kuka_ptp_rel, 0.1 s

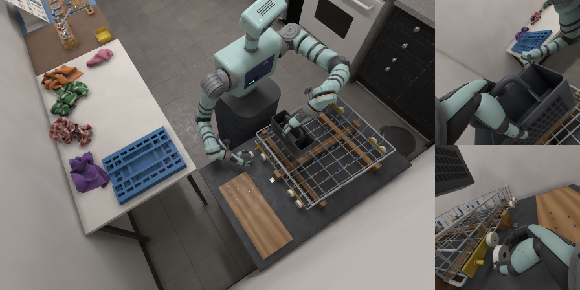R joints -11 11 27 124 105 -97 54, 335 -260 919, 4 91 -42, 98 -12 -16, 30, tips 13 17 104, 20 60 105, 6 61 105. L joints 97 23 -51 77 129 -93 7, 439 -118 1170, 0 0 -100, 11 99 0, 70, tips 14 2 105, 20 -81 105, 5 -81 106. Torso joints 277. Base. Camera 714 -620 2101, -41 20 -89, 60 79 -10

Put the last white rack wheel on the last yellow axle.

R: PTP_REL {A1 -1.47, A2 -0.18, A3 -2.11, A4 0.89, A5 -1.26, A6 2.61, A7 -0.34}
R: GRIP(15.6)
L: PTP_REL {A1 -0.15, A2 -0.06, A3 -0.03, A4 -0.07, A5 -0.08, A6 0.05, A7 -0.13}
L: GRIP(55.4)
SET_torso({t1 0.8})
